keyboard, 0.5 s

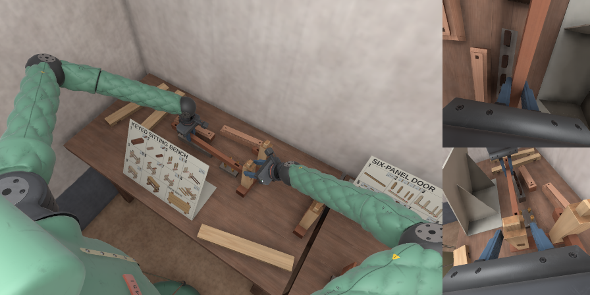R 118 1000 559, -60 64 47, 62 0 79, 58. L -151 1073 771, 1 100 -1, -61 0 -79, 20. Base. Camera 1193, -1 83 55, 100 1 0

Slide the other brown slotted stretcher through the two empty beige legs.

R> a5 f7 w4 L> x20
